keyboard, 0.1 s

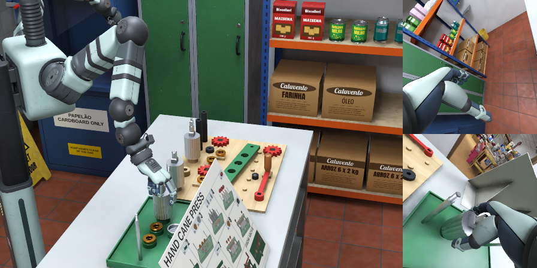R -136 911 1351, 0 100 0, 80 0 -60, 66, tips 13 1 104, 19 79 105, 5 80 105, -8 34 55. L -313 767 2249, 0 100 0, -87 0 -50, 81, tips 13 10 103, 18 -89 104, 3 -89 105, -11 -90 102. Base. Camera 1013, -1 47 88, 100 3 0

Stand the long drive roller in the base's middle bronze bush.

R> r11 x2
